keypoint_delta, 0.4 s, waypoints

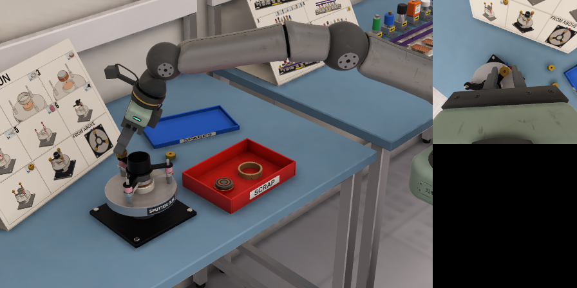R -218 794 1337, -47 88 4, 8 0 100, 31. Base. Camera 1810, -1 51 86, 100 2 0

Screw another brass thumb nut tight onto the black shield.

R506497559498499496498499505 B500500500
